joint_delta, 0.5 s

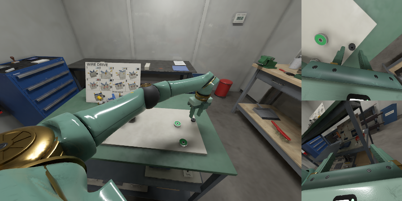R joints -16 32 -8 74 -53 73 -144, 305 -259 666, 60 79 -7, 76 -60 -26, 110. L joints 92 10 -76 46 -142 114 54, 647 131 915, 0 1 -100, 84 -54 -1, 42. Torso joints 274. Base. Head 40 36. Camera 160 56 1325, 62 52 -59, 64 -77 0

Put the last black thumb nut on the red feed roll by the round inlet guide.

L492502503503498490511500 B500500500 E500500
